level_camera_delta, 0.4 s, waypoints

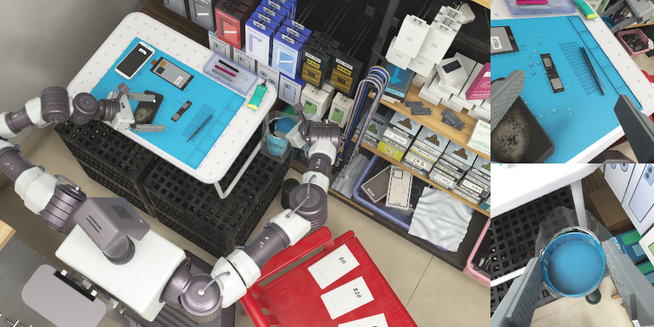R 112 1777 832, -48 74 48, 69 -3 73, 65. L -287 1642 815, 80 56 21, 33 -11 -94, 104. Camera 2473, -1 93 37, 100 1 0

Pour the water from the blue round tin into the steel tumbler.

R456485440512522515496 L500500500500500500500
